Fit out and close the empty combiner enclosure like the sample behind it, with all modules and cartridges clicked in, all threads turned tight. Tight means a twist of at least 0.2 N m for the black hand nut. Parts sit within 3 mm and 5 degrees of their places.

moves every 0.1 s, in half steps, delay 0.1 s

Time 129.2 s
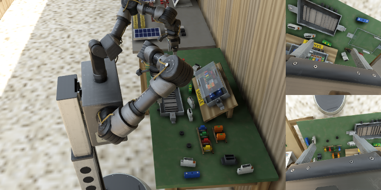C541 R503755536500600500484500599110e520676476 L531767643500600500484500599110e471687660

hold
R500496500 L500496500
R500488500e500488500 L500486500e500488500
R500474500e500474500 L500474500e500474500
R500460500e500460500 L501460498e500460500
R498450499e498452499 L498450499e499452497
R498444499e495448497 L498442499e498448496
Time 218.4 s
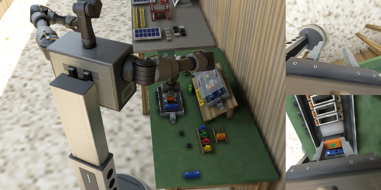C541 R525825606500599514600500504044e566725563 L392785654500600500558499582059e337694659

hold
R500514500
R500500500
R498498499
hold
hold
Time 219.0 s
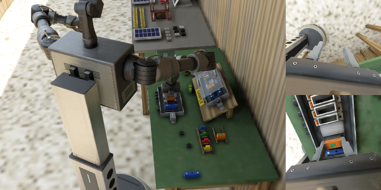C541 R525825606500599513600500504044e566725563 L393785655500600500557500582059e336694658

hold
hold
R500498500500500500512
hold
hold
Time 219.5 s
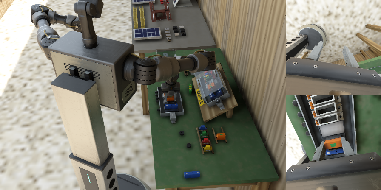C541 R525825606500599514600500504044e566725563 L392785654500600500557500582059e336694658

hold
hold
R500500500
R500488500
R498464499
R512448484500500500503
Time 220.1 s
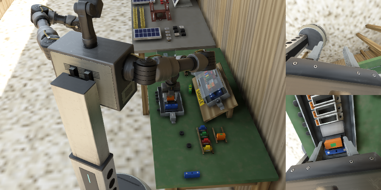C541 R525824606500599514600500504056e566724563 L392785654500600500557500582059e336694658

R534448460497500501500
R559464431e547460431
R576484411496500500500
R582498400496500500500
R584506399494500501500
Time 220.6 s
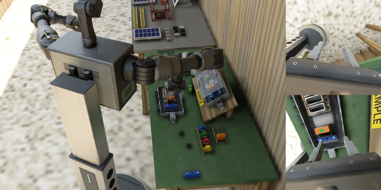C541 R535814595500599512600499504059e575715550 L392785654500600500558500582059e336694659

R584506399494500501500
R584506399494500499500
R582506400494500499500
R584506402493500500500
R585506400493500500500e506480395
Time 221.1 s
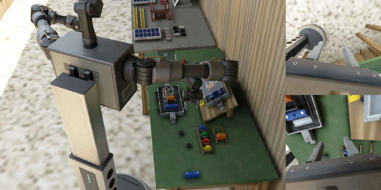C541 R556815570500600508600500504059e583713521 L392785654500600500557500582059e336694658

R584506402494500499500e501478400
R584506402496500500500e494484407
R584506402496500500500e490486409
R581508402496500500500e487488422
R579512406496500500500
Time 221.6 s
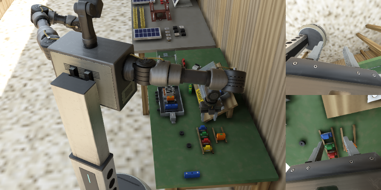C541 R577817545500600503600500504059e583708496 L392785654500600500557500582059e336694658

R567520422496500500500
R544528447
R523524474
R509514489
hold
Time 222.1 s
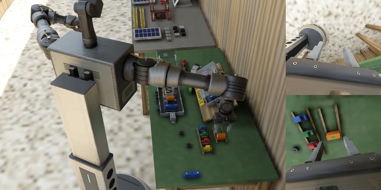C541 R591822529500600500600500504059e581708487 L392785654500600500557500582059e336694659

hold
hold
R497516501
R494532501
R494544501
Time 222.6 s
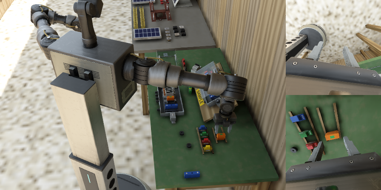C541 R591823529500600500600500504059e581708487 L392785654500600500557500582059e337694659

R496544502
R499536502
R498526499500500500460
R501514498500500500460
R500506500500500500460
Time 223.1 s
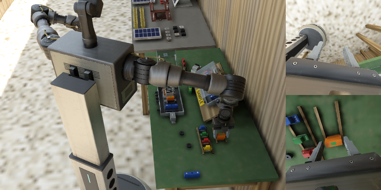C541 R590833529500600500600500504059e582713493 L392785654500600500557500582059e337694659

R500500500501500498460
R500500500501500498490
R500500500500500500490
R500500500500500500490
hold
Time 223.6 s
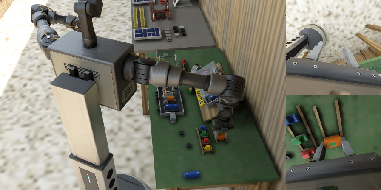C541 R590833529500600500600500504044e582713493 L392785654500600500557500582059e337694659

hold
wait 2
R500478500
R495452504
R477432526
R452428551
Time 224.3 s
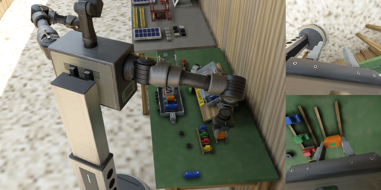C541 R590829529500600500600500504044e582711490 L392785654500600500557500582059e337694659

R432440576
R421458590e514494565
R417474597
R417482597
R415484593
